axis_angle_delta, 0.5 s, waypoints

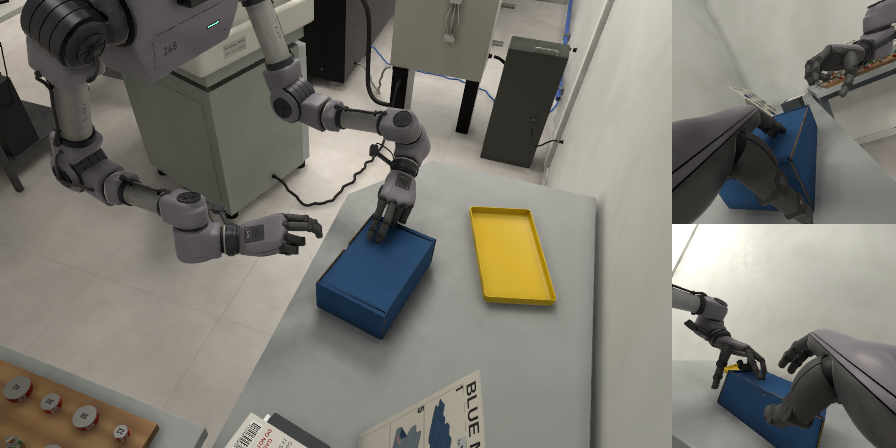R 395 -92 923, 49 63 -61, 66 20 73, 55, tips 15 12 124, 24 81 126, 5 82 125, -11 40 66, -27 38 60. L 483 60 864, -7 -52 -85, -38 80 -46, 96, tips 15 12 123, 26 -104 125, 5 -108 125, -11 -40 66, -27 -37 60. Base. Camera 822 -682 1695, -36 60 -71, 85 52 1

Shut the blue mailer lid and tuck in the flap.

right position: 0.0 -0.1 0.0; gripper: 5.6; thumb: 0.0 0.0 0.0; index: 0.0 0.0 0.0; middle: 0.0 0.0 0.0; ring: 0.0 0.0 0.0; little: 0.0 0.0 -0.2
left rotation: 0.60 0.79 0.15 0.7; gripper: 9.6; thumb: 0.0 0.0 0.0; index: 0.0 -0.1 -0.1; middle: 0.0 0.6 0.2; ring: 0.0 0.0 0.0; little: 0.0 0.0 0.0
base: 0.0 0.0 0.0
